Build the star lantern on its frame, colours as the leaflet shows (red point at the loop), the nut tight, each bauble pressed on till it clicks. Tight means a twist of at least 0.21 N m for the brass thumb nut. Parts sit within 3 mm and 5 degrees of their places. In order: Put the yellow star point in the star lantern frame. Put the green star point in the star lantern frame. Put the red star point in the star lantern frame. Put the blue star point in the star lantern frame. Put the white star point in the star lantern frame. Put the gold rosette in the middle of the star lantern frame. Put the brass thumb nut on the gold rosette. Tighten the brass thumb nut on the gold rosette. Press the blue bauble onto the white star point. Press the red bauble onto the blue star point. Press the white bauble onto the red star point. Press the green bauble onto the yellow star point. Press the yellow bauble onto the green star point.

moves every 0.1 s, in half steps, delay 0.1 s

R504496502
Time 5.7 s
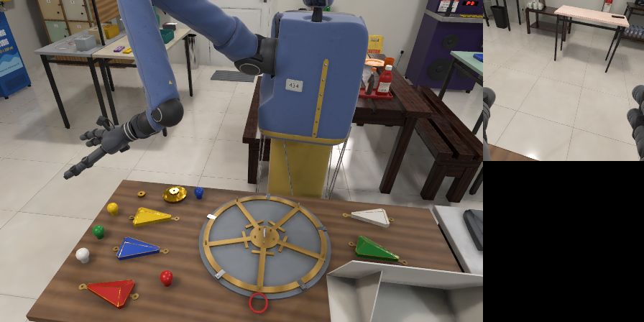C535 R372643459410543494491495599152t500408677i515590678m485590678e421511505

hold
R501496502
R500494503
R499492506497502500500
R498490507496504498500
R498488507496504498500
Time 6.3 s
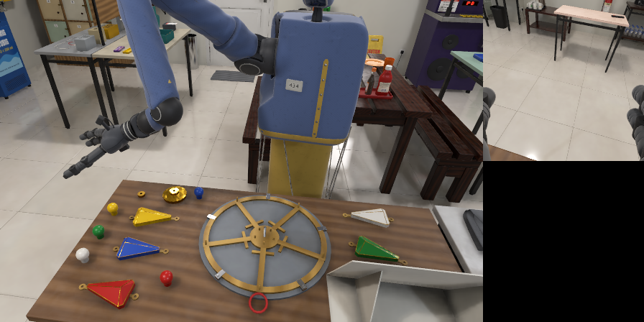C535 R372643460410543495492495600152t500408677i515590678m485590678e420511506

R495488506496502498500
R495486509495504496500
R493484511495504496500e489494529
R493484511494504495500e491492530
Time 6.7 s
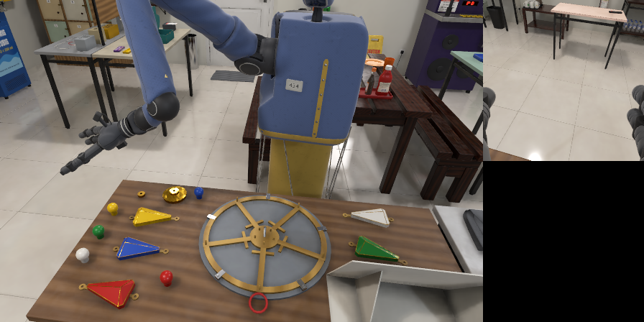C535 R371641461410544495494498600152t500408677i515590678m485590678e418510511

R495482509492506496500
R493482513491506495500
R490482513492506493500
R491482515492506493500e483496546
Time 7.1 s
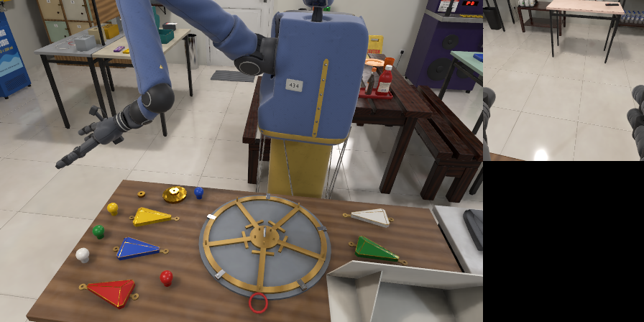C535 R368638463412548496499505600152t500408677i515590678m485590678e417507519

R491480512489508493500e486494547
R494480512488508491500e482496552
R493480513488506491500e480496559
R493480513488506491500e480498562
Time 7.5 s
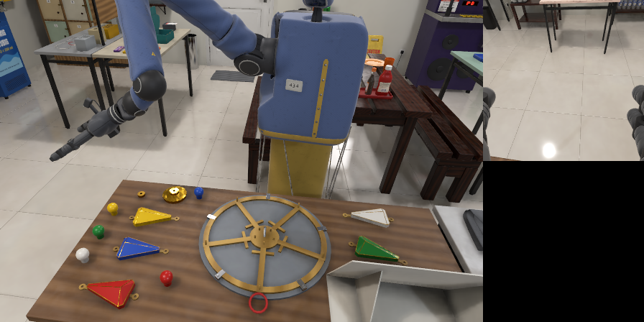C535 R366635466415553498505512599152t500408677i515590678m485590678e414504529

R493480513487506490500e480502562
R494480512487506490500e479504564
R496482511486506488500e478506566
R497484510486506488500e478510566
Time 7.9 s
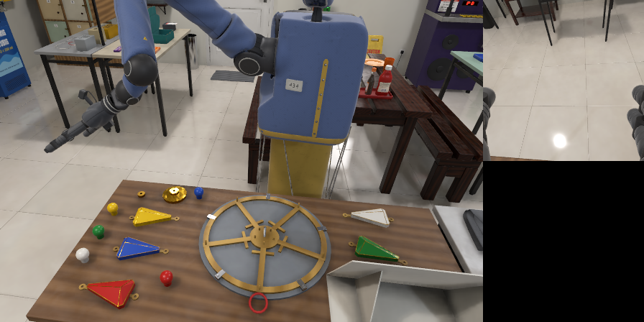C535 R364632468419558496510521597152t500408677i515590678m485590678e411503543

R498482507486506488500e478512566
R499482506485504487500e480514569
R501482504485504487500e478516570
R502484503485504487500e478520570
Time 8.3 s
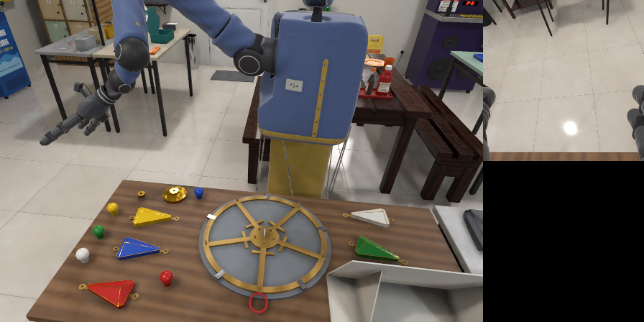C535 R363629469425565493517530594152t500408677i515590678m485590678e408504557

R504484502483502485500e478524570
R505482496482502486500
R506482495482502486500
R509484493482500486500
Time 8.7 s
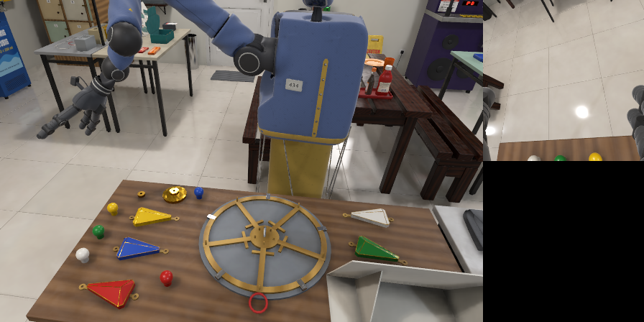C535 R363626469432572486523540589152t500408677i515590678m485590678e404507571

R509482493483498485500e480536566
R513480490483498485500e482536562
R513478487482498486500e481540560
R515480483481498485500e480546559
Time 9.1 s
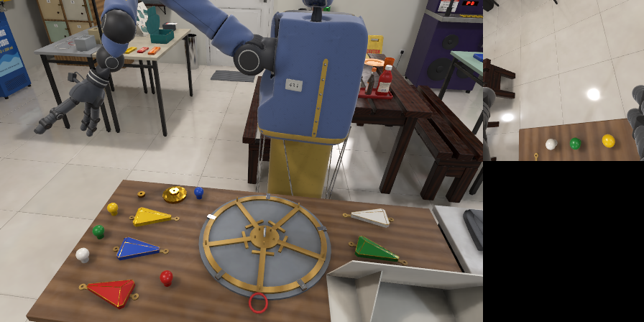C535 R365624467439576477527547584152t500408677i515590678m485590678e401513585

R515478483481496485500e480548556
R518476481482496486500e479550552
R518474481482496486500e480550549
R521474478482494486500
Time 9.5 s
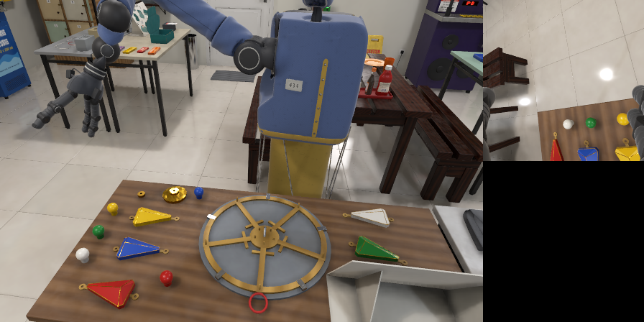C535 R368619462449578464532556577152t500408677i515590678m485590678e398521596

R521472478483492488500
R523472477483492488500
R523470477481494489500
R523468477481494489500
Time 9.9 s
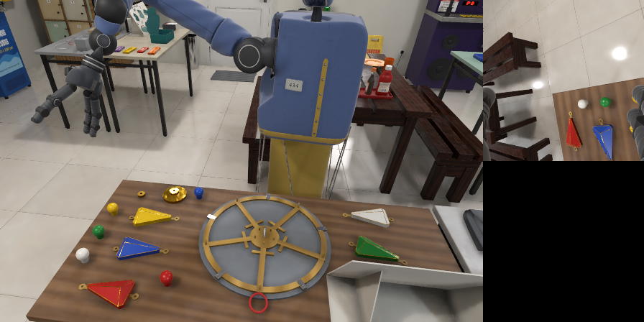C535 R373614457459577452534562571152t500408677i515590678m485590678e395530604

R523468477484492489500
R524466476484492489500
R526468478483492491500
R524468479484492492500
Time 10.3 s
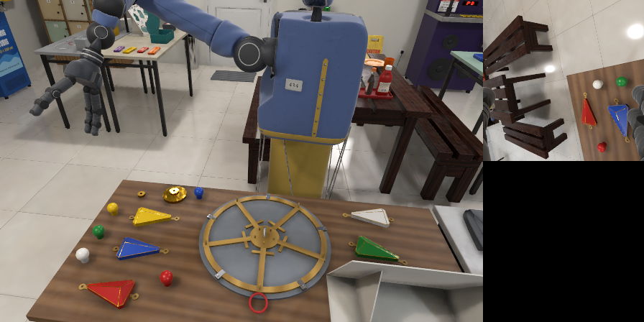C535 R377607451468574440536568564152t500408677i515590678m485590678e392539609

R524466479487490493500
R524464482487490493500e487548515
R524466482487492493500e485552514
R522468483487494493500
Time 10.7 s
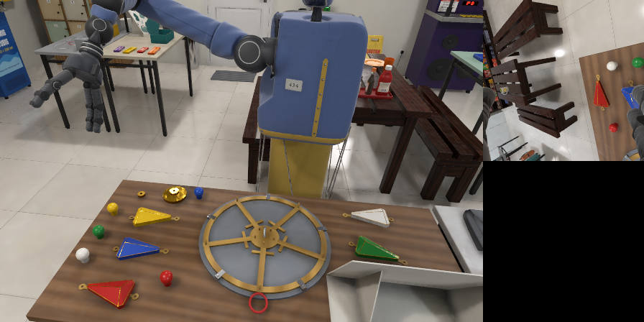C535 R382601446477569431536572559152t500408677i515590678m485590678e390547613

R521470484488494494500
R520468487489492496500
R520470487489492496500e492534509
R519472488490494497500e491534505
